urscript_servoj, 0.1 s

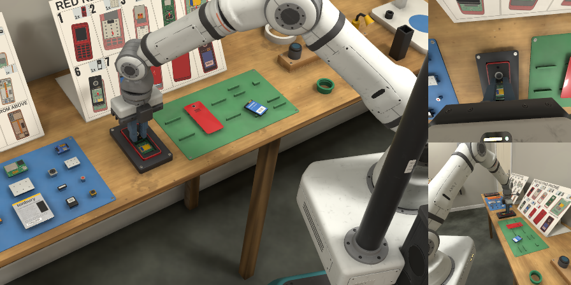R joints -63 46 84 0 50 43, 338 553 832, 0 0 -100, 35 -94 0, 14. Torso joints 442. Camera -704 681 1886, 67 -20 -72, -23 -97 6
servoj([-1.1041, 0.8031, 1.4672, -0.0012, 0.8744, 0.7425])
rq_move(222)
set_torso([0.442])

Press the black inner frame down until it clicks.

servoj([-1.1037, 0.8071, 1.4711, 0.0009, 0.8691, 0.7412])
set_torso([0.441])
